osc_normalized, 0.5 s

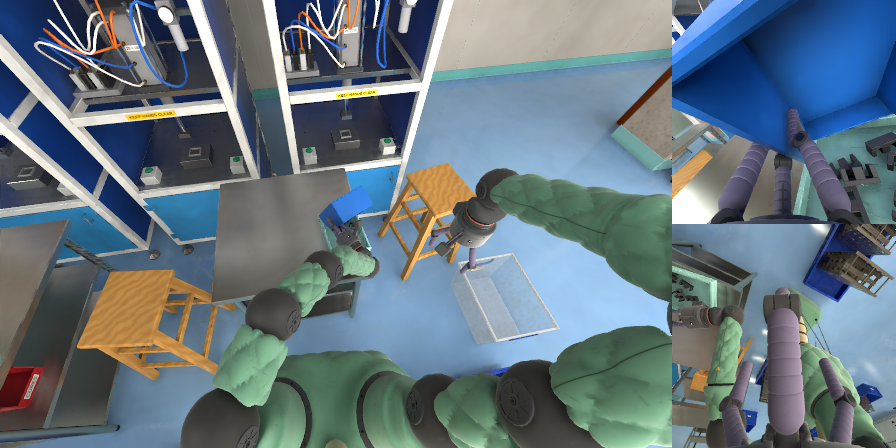R 371 -329 421, 0 0 -100, -42 -91 0, 102. L 677 -17 159, 83 55 9, 55 -84 0, 9. Camera 47 -7 1048, 56 -3 -83, -5 -100 0

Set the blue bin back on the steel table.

[0.000, 0.000, 0.000, 0.000, 0.000, 0.000, -1.00, -0.073, 0.096, 0.224, -0.283, 0.370, 0.158, 1.00]
